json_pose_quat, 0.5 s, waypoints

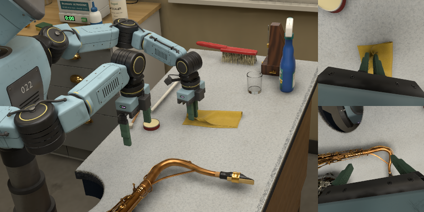R 416 66 214, 0 0 -100, 0 100 0, 110. L 410 463 22, 1 0 -100, 19 98 0, 13. Camera 1033 -916 962, -42 76 -51, 90 43 -10
{"right": {"position": [0.416, 0.066, 0.214], "rotation": [0.000, 0.000, 1.000, 0.000], "gripper": 0.110}, "left": {"position": [0.410, 0.463, 0.022], "rotation": [0.003, 0.097, 0.995, 0.000], "gripper": 0.013}}

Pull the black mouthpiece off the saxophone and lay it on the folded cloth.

{"left": {"position": [0.409, 0.463, 0.022], "gripper": 0.051}}
